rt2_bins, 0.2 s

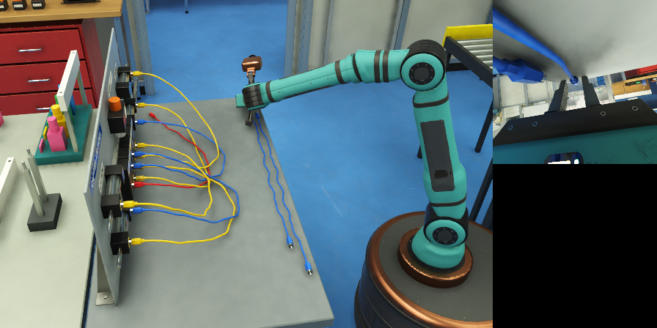R 795 -351 866, 21 -79 -58, 97 25 0, 27. Camera 617 1256 1803, 9 -79 -61, -99 -11 0

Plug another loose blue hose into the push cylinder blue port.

0 128 128 128 128 128 128 255
